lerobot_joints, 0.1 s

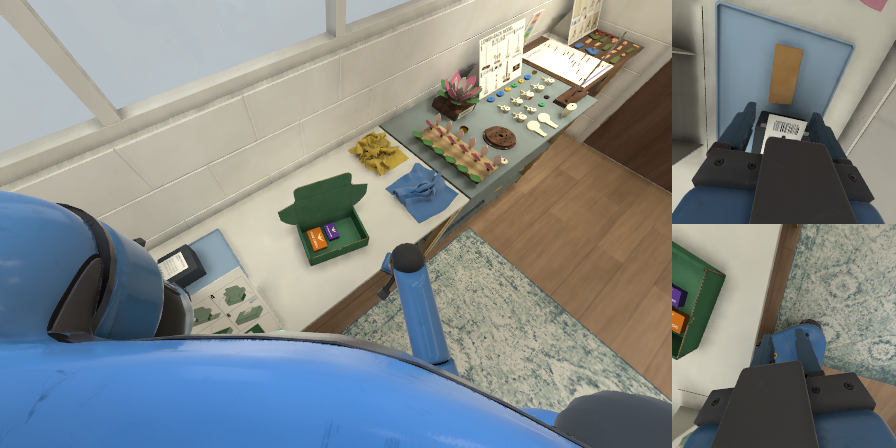R joints -24 -8 113 -7 -96 35, 404 -101 184, 21 -5 -98, -22 -98 0, 32. L joints 74 25 64 -5 -87 70, 201 711 139, -8 6 -100, 58 81 0, 76. Torso joints 813. Base. Head 13 60. Camera 95 15 962, 49 12 -87, 23 -97 0
{"right_j1.pos": -24.2, "right_j2.pos": -7.6, "right_j3.pos": 113.3, "right_j4.pos": -7.3, "right_j5.pos": -95.7, "right_j6.pos": 35.4, "right_grip.pos": 34, "left_j1.pos": 74.1, "left_j2.pos": 24.7, "left_j3.pos": 64.5, "left_j4.pos": -5.2, "left_j5.pos": -87.3, "left_j6.pos": 70.4, "left_grip.pos": 81, "t1.pos": 813.1, "forward.pos": 0.0, "left.pos": 0.0, "turn_left.pos": 0.0, "pan.pos": 13.5, "tilt.pos": 59.9}

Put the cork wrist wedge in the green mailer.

{"right_j1.pos": -24.1, "right_j2.pos": -7.4, "right_j3.pos": 113.9, "right_j4.pos": -7.3, "right_j5.pos": -96.6, "right_j6.pos": 35.3, "right_grip.pos": 34, "left_j1.pos": 74.1, "left_j2.pos": 24.6, "left_j3.pos": 65.4, "left_j4.pos": -5.2, "left_j5.pos": -88.2, "left_j6.pos": 70.3, "left_grip.pos": 81, "t1.pos": 795.4, "forward.pos": 0.0, "left.pos": 0.1, "turn_left.pos": 0.0, "pan.pos": 13.3, "tilt.pos": 59.9}
